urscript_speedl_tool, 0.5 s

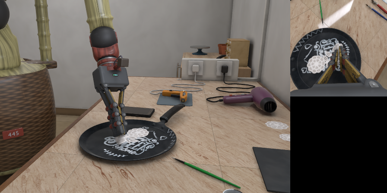R -69 287 684, 20 84 -50, -79 -16 -59, 3. Camera 1097, 0 27 96, 100 0 0

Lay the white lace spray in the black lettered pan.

speedl(in_tool([-0.021, 0.007, 0.034, 0.00, 0.00, 0.00]), a=5)
rq_move(245)
